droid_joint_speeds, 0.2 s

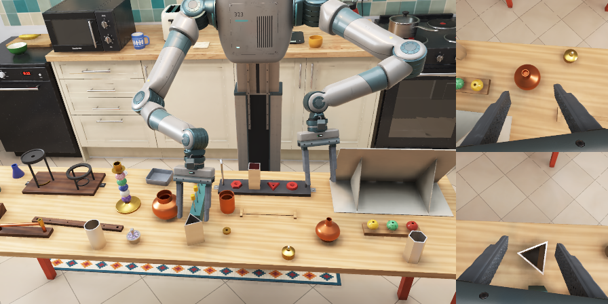R joints 49 25 -59 84 -148 79 54, 750 -175 132, 44 -4 -90, -11 -99 -1, 81. L joints 77 45 -100 114 -134 75 92, 631 245 205, 43 9 -90, 23 -97 1, 75. Torso joints 845. Base. Camera 1674 101 1049, -81 -13 -57, -11 99 -6

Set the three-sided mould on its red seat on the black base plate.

[0.00, 0.00, 0.00, 0.00, 0.00, 0.00, 0.00, 0.37, 0.06, 0.19, -0.05, -0.48, 0.17, -0.35, -0.37, 0.42, -0.001, 0.000, 0.000, 0.00]
